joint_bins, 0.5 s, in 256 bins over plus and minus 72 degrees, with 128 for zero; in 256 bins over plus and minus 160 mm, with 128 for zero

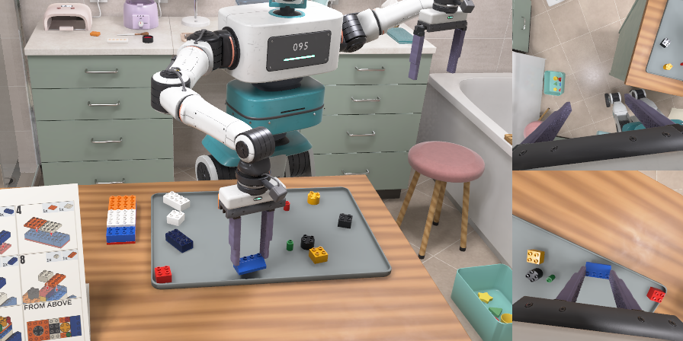R joints 91 43 -92 56 -88 88 17, 589 -387 53, 0 0 -100, -7 -100 0, 56. L joints 138 58 -104 107 -58 109 -129, 364 288 296, 0 0 -100, 0 -100 0, 128. Torso joints 344. Base. Camera 1511 -936 838, -75 45 -48, 49 87 5

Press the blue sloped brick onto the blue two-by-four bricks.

133 142 130 143 128 134 84 92 128 128 128 128 128 128 128 255 128 128 128 128
